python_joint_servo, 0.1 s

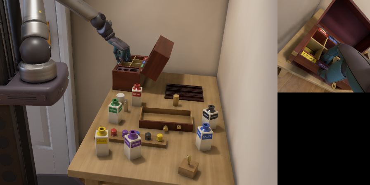R joints -102 44 -55 108 -1 29 73, 373 353 93, 1 0 -100, 98 -18 1, 12, tips 15 33 124, 23 60 125, 7 60 124, -10 40 60, -21 40 54. Torso joints 665. Base. Camera 442 -1123 667, 1 89 -45, 100 0 3
arm.servo_j([-1.789, 0.766, -0.955, 1.887, -0.022, 0.513, 1.269])
arm.gripper.move(0.012)
arm.move_thumb(0.015, 0.033, 0.124)
arm.move_index(0.023, 0.060, 0.125)
arm.move_middle(0.007, 0.060, 0.124)
arm.move_ring(-0.010, 0.040, 0.060)
arm.move_little(-0.021, 0.040, 0.054)
torso.move(0.665)
base.move(0.000, 0.000, 0.000)

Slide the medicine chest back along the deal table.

arm.servo_j([-1.733, 0.756, -0.947, 1.893, -0.028, 0.485, 1.232])
arm.gripper.move(0.000)
arm.move_thumb(0.019, 0.069, 0.107)
arm.move_index(0.021, 0.045, 0.119)
arm.move_middle(0.005, 0.046, 0.117)
arm.move_ring(-0.010, 0.041, 0.058)
arm.move_little(-0.021, 0.041, 0.052)
base.move(0.000, 0.000, 0.001)
